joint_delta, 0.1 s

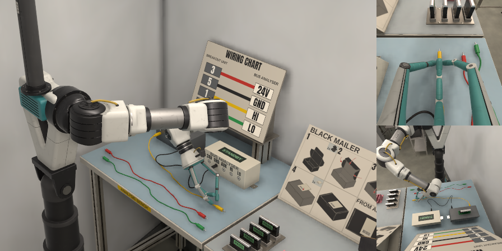R joints 85 25 -120 88 -112 98 98, 478 -269 870, 1 -69 -72, -87 35 -34, 23, tips 0 -15 199, 13 8 199, 20 -11 176. Torso joints 448. Camera -711 -1419 2122, 59 64 -49, 74 -67 1

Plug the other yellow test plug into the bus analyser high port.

R491506494492489489499499t500501500i500500500m500500501
